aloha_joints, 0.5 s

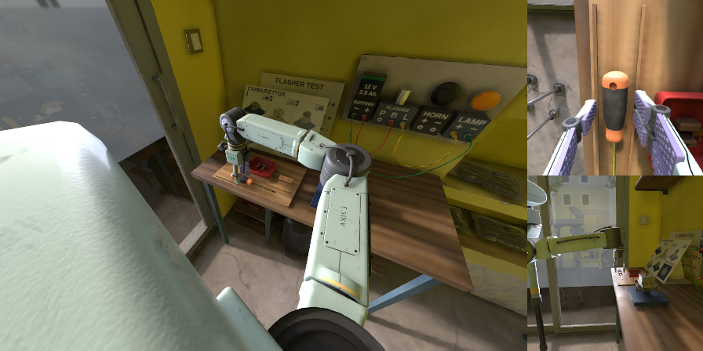R joints -15 97 -90 84 -83 90 -8, 538 489 842, 0 0 -100, 95 30 0, 50. Torso joints 617. Base. Camera 216 57 1351, 52 50 -69, 69 -73 0
[-0.268, 1.696, -1.577, 1.467, -1.449, 1.579, -0.144, 0.41, 0.617, 0.000, 0.000, 0.000]

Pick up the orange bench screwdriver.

[-0.267, 1.685, -1.588, 1.471, -1.458, 1.566, -0.141, 0.41, 0.618, 0.000, 0.000, 0.000]
